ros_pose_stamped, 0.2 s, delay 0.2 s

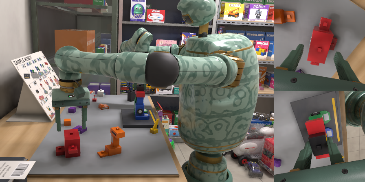R 343 -20 164, 0 0 -100, -100 -3 0, 32. L 584 281 101, 0 0 -100, 97 26 0, 66. Base. Camera 436 1020 416, -7 -97 -25, -100 6 5
right_pose: {position: {x: 0.3429, y: -0.0199, z: 0.1636}, orientation: {x: 0.717, y: -0.697, z: -0.001, w: 0.001}}
right_gripper: {position: 0.0315}
left_pose: {position: {x: 0.5837, y: 0.2809, z: 0.1012}, orientation: {x: 0.610, y: 0.792, z: -0.001, w: 0.000}}
left_gripper: {position: 0.0662}
base: {forward: 0.0000, left: 0.0000, turn_left: 0.000}

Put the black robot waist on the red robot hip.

right_pose: {position: {x: 0.3427, y: -0.0204, z: 0.1660}, orientation: {x: 0.717, y: -0.697, z: 0.000, w: 0.002}}
right_gripper: {position: 0.0455}
left_pose: {position: {x: 0.5835, y: 0.2806, z: 0.1013}, orientation: {x: 0.610, y: 0.792, z: -0.001, w: 0.000}}
base: {forward: -0.0001, left: -0.0001, turn_left: 0.000}
